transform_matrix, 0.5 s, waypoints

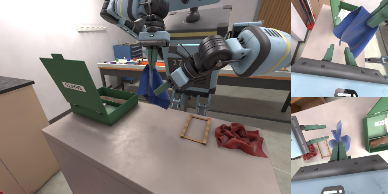R 470 -68 299, 25 0 -97, -1 -100 0, 2. L 525 -11 227, -1 -77 -64, -100 1 0, 34. Base. Camera 943 169 420, -78 -45 -44, -48 88 -5
right matrix: 0.967 -0.008 0.253 0.470 -0.007 -1.000 -0.003 -0.068 0.253 0.002 -0.967 0.299; gripper: 0.002
left matrix: -0.006 -1.000 -0.014 0.525 -0.642 0.014 -0.767 -0.011 0.767 0.005 -0.642 0.227; gripper: 0.034
base: 0.000 0.000 0.000

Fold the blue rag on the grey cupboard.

right matrix: 0.968 -0.006 0.249 0.470 -0.006 -1.000 -0.002 -0.068 0.249 0.000 -0.968 0.299; gripper: 0.000
left matrix: -0.003 -1.000 -0.009 0.524 -0.641 0.009 -0.768 -0.030 0.768 0.004 -0.641 0.211
